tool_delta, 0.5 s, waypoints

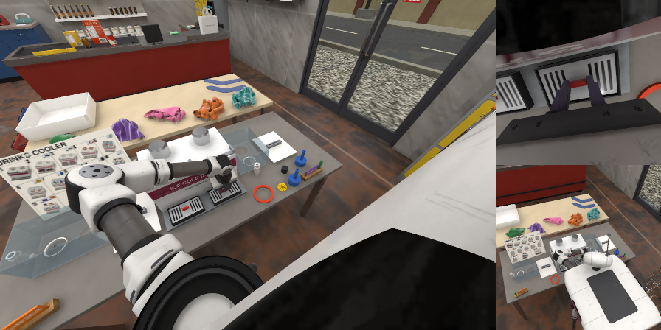R -118 691 457, -10 98 15, 86 1 52, 31. Base. Camera 740, 0 74 67, 100 0 0

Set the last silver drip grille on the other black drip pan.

R500500500500500500551
